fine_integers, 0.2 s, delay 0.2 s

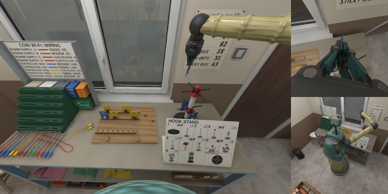R 822 -280 513, 43 -19 -88, -47 -88 -4, 1. Base. Camera 136 0 772, 78 1 -63, 1 -100 0
82163,-28041,51316,28818,-7275,7304,126,0,0,0

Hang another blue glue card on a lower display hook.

81859,-40262,49775,29692,-4471,7495,0,2,2,3
